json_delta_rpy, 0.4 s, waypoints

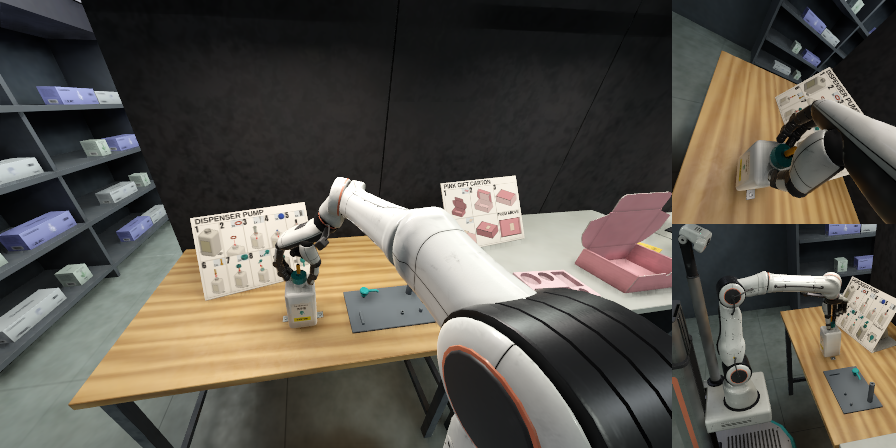R 544 178 925, 2 0 -100, 48 88 1, 51, tips 21 30 176, 34 103 178, 9 103 178, -14 57 94, -31 55 84. Base. Camera 31 144 1374, 87 -13 -48, -14 -99 0

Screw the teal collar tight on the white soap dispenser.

{"arm": {"position": {"x": 2.0, "y": -1.6, "z": -1.1}, "rotation": {"roll": 0.3, "pitch": 1.0, "yaw": 33.4}, "thumb": {"thumb_x": 0.1, "thumb_y": 0.5, "thumb_z": 0.0}, "ring": {"ring_x": -0.1, "ring_y": 0.0, "ring_z": 0.1}, "little": {"little_x": 0.3, "little_y": -0.1, "little_z": -0.1}}, "base": {"forward": 0.0, "left": -0.1, "turn_left": 0.0}}
